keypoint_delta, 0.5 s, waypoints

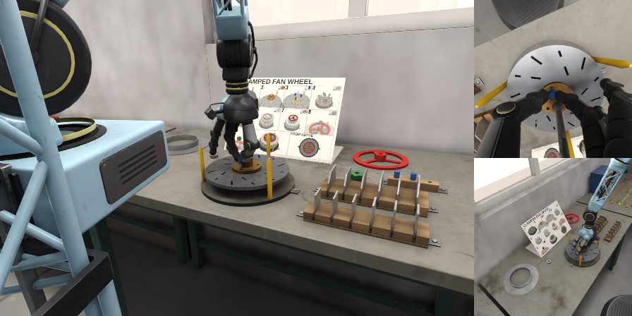R -9 297 815, -1 100 3, -60 -3 80, 8, tips 0 -19 175, 30 95 176, 0 13 178, -30 94 176. Base. Camera 400, -2 35 94, 100 6 0

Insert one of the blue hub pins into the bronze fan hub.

R500515499494499507504500493t500509496i500500500m500483493r500500500 B500500500
